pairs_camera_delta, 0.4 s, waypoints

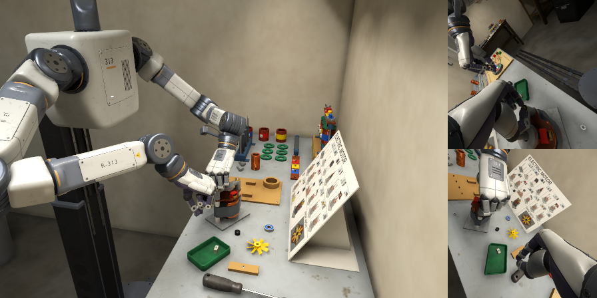R -63 163 808, -1 92 39, 96 -10 27, 0, tips 13 38 123, 19 48 125, 7 44 68, -10 41 61, -21 40 55. L -21 135 991, 7 93 36, 47 -35 81, 0, tips 18 -35 105, 19 -57 108, 6 -43 73, -10 -40 65, -21 -39 59. Base. Camera 644, -1 -92 -39

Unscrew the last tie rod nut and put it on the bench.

R: position x=+0 y=+0 z=+0 thumb thumb_x=+2 thumb_y=+4 thumb_z=-1 index index_x=+0 index_y=+3 index_z=+0 middle middle_x=+0 middle_y=+0 middle_z=+0 ring ring_x=+0 ring_y=+0 ring_z=+0 little little_x=+0 little_y=+0 little_z=+0 | L: position x=+0 y=+0 z=+1 rotation rx=-0.2 ry=-8.8 rz=-3.8 grip=-1 thumb thumb_x=+1 thumb_y=-8 thumb_z=-4 index index_x=+2 index_y=+10 index_z=-5 middle middle_x=+0 middle_y=+0 middle_z=-4 ring ring_x=+0 ring_y=+0 ring_z=-5 little little_x=+1 little_y=+0 little_z=-4 | base forward=+0 left=+0 turn_left=+0.0
